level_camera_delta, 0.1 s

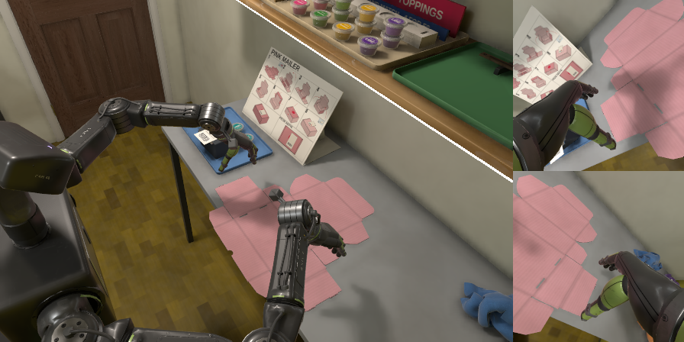R 150 840 587, -8 99 -10, 85 12 51, 96, tips 15 -12 123, 21 106 124, 4 106 125, -13 107 122, -28 104 102. L -59 843 938, -16 99 -2, -85 -15 -50, 96, tips 15 12 123, 21 -106 124, 4 -106 125, -13 -107 122, -28 -104 102. Base. Camera 1775, 0 68 73, 100 0 0

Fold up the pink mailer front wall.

R506522504t500500500i500500500m500500500r500500500l500500500 L506522503 B500500500
